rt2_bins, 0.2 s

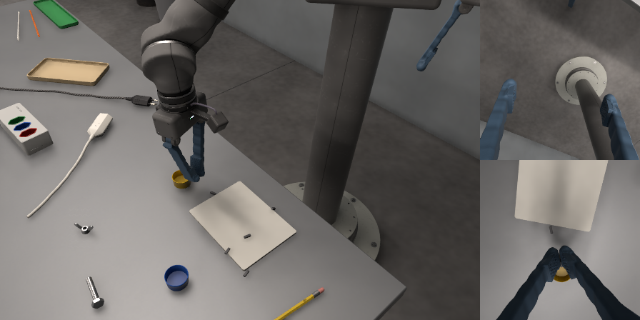R 538 -337 53, 4 9 -99, 93 -37 0, 1. L 415 130 248, 0 0 -100, -39 -92 0, 124. Camera 1062 -161 596, -72 -11 -68, -16 99 0

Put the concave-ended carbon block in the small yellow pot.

0 122 119 120 130 127 150 255 128 128 128 128 128 128 0
